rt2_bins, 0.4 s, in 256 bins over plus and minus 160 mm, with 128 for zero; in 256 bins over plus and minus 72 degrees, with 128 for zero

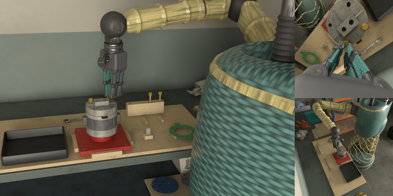R 655 -67 181, 0 1 -100, 100 7 0, 12. Base. Camera -247 658 642, 66 -65 -38, -69 -72 3

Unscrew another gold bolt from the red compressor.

0 139 133 127 128 128 205 239 128 128 128
